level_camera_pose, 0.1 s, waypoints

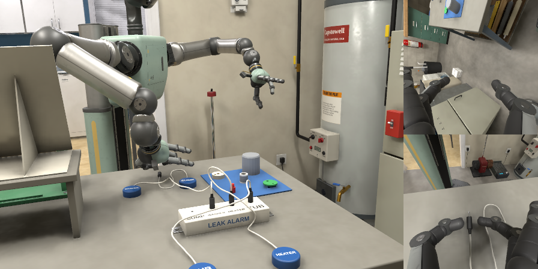R -153 354 1089, 2 64 76, 99 -14 9, 22, tips 0 -21 129, 23 102 129, 0 19 131, -23 102 129. L 265 211 1514, 16 71 -68, -39 68 62, 80, tips 0 50 145, 23 -103 129, 0 -48 146, -23 -103 129. Base. Camera 391, -1 23 97, 100 4 0
R462588522502564576599486509022t500500500i500500500m500500500r500500500 L566553628516571432461568562080t500500500i500500500m500500500r500500500 B500500500

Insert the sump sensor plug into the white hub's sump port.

R462590522502564577598485510022
